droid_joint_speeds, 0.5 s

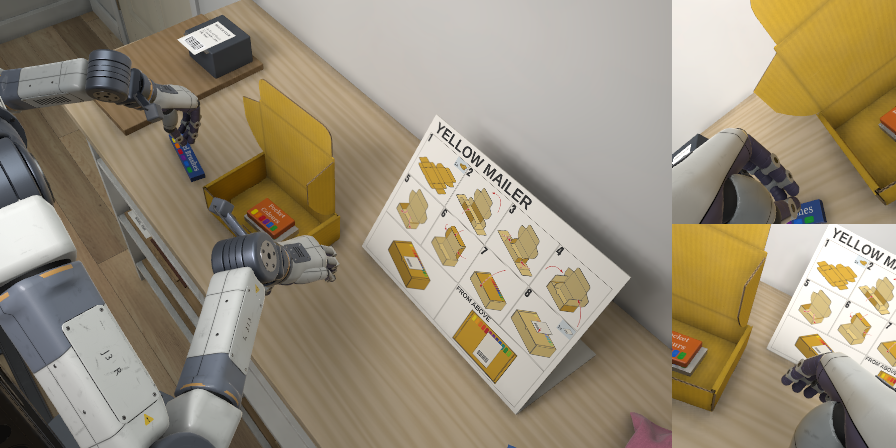R joints -3 58 -31 127 21 -53 62, 411 -229 987, 1 24 -97, 100 -4 0, 86, tips 15 -4 125, 21 97 126, 4 97 125, -12 98 121, -27 95 107. L joints 5 32 -37 127 0 -85 51, 427 158 997, 1 0 -100, -100 -8 -1, 0, tips 15 -38 124, 21 -52 125, 4 -52 125, -12 -53 121, -28 -76 109. Torso joints 899. Base. Camera 72 -798 1907, 38 51 -77, 80 -60 0

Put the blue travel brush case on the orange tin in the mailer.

[0.00, 0.00, 0.00, 0.00, 0.00, 0.01, 0.00, 0.11, 0.000, 0.000, 0.000, 0.000, 0.000, 0.000, 0.000, 0.000, 0.000, 0.000, 0.000, 0.000, 0.000, 0.000, 0.000, -0.06, 0.21, 0.07, -0.15, 0.21, 0.40, -0.15, 0.41, 0.000, 0.039, 0.000, 0.000, -0.046, 0.001, 0.000, -0.047, 0.001, 0.000, -0.047, 0.000, 0.000, -0.023, 0.000, 0.000, 0.000, 0.000, 0.000]
